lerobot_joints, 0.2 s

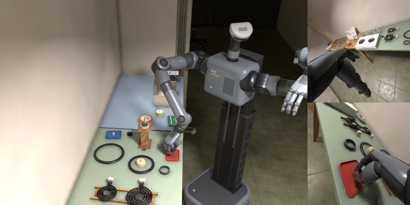R joints 94 36 -116 103 -135 59 -61, 495 -52 26, 0 0 -100, 99 -15 0, 0, tips 16 34 124, 24 57 125, 6 44 69, -13 42 61. L joints -48 87 97 109 106 -100 12, 339 503 547, 0 0 -100, -100 0 0, 96, tips 17 13 122, 29 -106 123, 6 -107 125, -18 -107 121. Torso joints 749. Camera 1549 922 1250, -58 -62 -52, -73 68 0
{"right_j1.pos": 93.7, "right_j2.pos": 35.9, "right_j3.pos": -115.6, "right_j4.pos": 103.1, "right_j5.pos": -134.8, "right_j6.pos": 58.7, "right_j7.pos": -61.1, "right_grip.pos": 0, "right_thumb_x.pos": 16.4, "right_thumb_y.pos": 34.4, "right_thumb_z.pos": 123.7, "right_index_x.pos": 24.4, "right_index_y.pos": 57.0, "right_index_z.pos": 125.2, "right_middle_x.pos": 5.6, "right_middle_y.pos": 44.2, "right_middle_z.pos": 68.9, "right_ring_x.pos": -13.4, "right_ring_y.pos": 41.8, "right_ring_z.pos": 60.6, "left_j1.pos": -48.2, "left_j2.pos": 87.1, "left_j3.pos": 97.0, "left_j4.pos": 109.5, "left_j5.pos": 106.1, "left_j6.pos": -99.9, "left_j7.pos": 12.5, "left_grip.pos": 100, "left_thumb_x.pos": 16.8, "left_thumb_y.pos": 12.7, "left_thumb_z.pos": 121.9, "left_index_x.pos": 29.1, "left_index_y.pos": -106.0, "left_index_z.pos": 123.5, "left_middle_x.pos": 5.6, "left_middle_y.pos": -106.9, "left_middle_z.pos": 124.6, "left_ring_x.pos": -18.0, "left_ring_y.pos": -107.0, "left_ring_z.pos": 121.0, "t1.pos": 749.3}

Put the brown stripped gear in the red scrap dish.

{"right_j1.pos": 93.7, "right_j2.pos": 35.9, "right_j3.pos": -115.6, "right_j4.pos": 103.1, "right_j5.pos": -134.8, "right_j6.pos": 58.7, "right_j7.pos": -61.1, "right_grip.pos": 0, "right_thumb_x.pos": 16.4, "right_thumb_y.pos": 33.4, "right_thumb_z.pos": 123.7, "right_index_x.pos": 24.4, "right_index_y.pos": 58.0, "right_index_z.pos": 125.2, "right_middle_x.pos": 5.6, "right_middle_y.pos": 44.2, "right_middle_z.pos": 69.0, "right_ring_x.pos": -13.5, "right_ring_y.pos": 41.5, "right_ring_z.pos": 59.8, "left_j1.pos": -48.2, "left_j2.pos": 87.1, "left_j3.pos": 97.0, "left_j4.pos": 109.5, "left_j5.pos": 106.1, "left_j6.pos": -99.9, "left_j7.pos": 12.5, "left_grip.pos": 100, "left_thumb_x.pos": 16.8, "left_thumb_y.pos": 12.7, "left_thumb_z.pos": 121.9, "left_index_x.pos": 29.1, "left_index_y.pos": -106.0, "left_index_z.pos": 123.5, "left_middle_x.pos": 5.6, "left_middle_y.pos": -106.9, "left_middle_z.pos": 124.6, "left_ring_x.pos": -18.0, "left_ring_y.pos": -107.0, "left_ring_z.pos": 121.0, "t1.pos": 749.3}
